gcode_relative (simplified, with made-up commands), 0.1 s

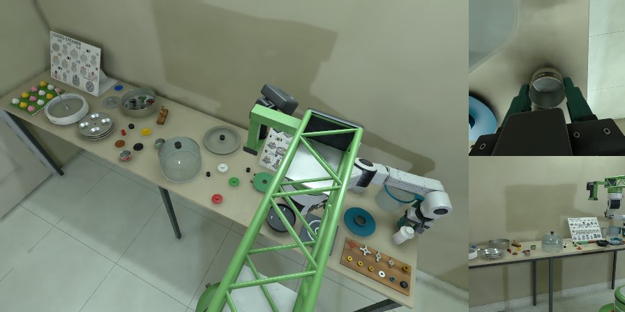R 673 -506 858, 0 0 -100, 2 -100 0, 52. Base. Camera -142 26 1977, 56 25 -79, 45 -89 4

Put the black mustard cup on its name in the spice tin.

G91 G1 X0.2 Y-0.1 Z11.6 A0.0 B0.0 C0.0 S39.6
